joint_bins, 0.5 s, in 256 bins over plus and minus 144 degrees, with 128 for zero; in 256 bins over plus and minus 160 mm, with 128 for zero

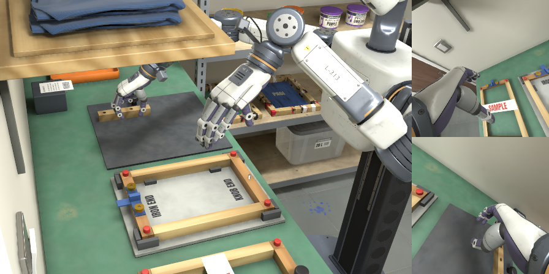R joints 88 51 -88 85 63 -63 47, 682 -312 128, 0 0 -100, 99 -12 0, 44, tips 15 18 124, 24 76 125, 6 76 125, -10 40 66, -21 40 59. L joints 111 41 -72 84 71 -102 50, 611 256 412, 0 0 -100, -97 -24 0, 96, tips 15 12 123, 21 -106 124, 4 -106 125, -13 -107 122, -28 -104 102. Torso joints 628. Base. Camera 946 982 924, -31 -77 -56, -94 35 5

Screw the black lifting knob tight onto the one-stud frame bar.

124 139 129 121 149 138 90 118 128 128 128 128 128 128 128 128 128 128 128 128 128 128 128 128 128 128 128 128 128 128 255 128 128 128 128 128 128 128 128 128 128 128 128 128 128 128 127 128 128 128
